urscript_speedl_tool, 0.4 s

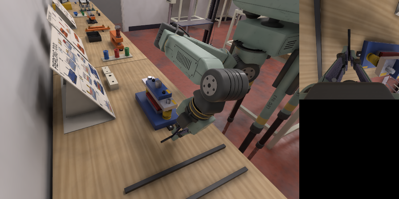R 102 416 333, -22 94 24, -52 -33 79, 5. Base. Camera 477, 2 64 77, 100 -3 0

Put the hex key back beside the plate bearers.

speedl(in_tool([0.000, -0.042, 0.046, 0.25, -0.02, -0.29]), a=5)
rq_move(254)
set_base([0.000, 0.000, 0.000])
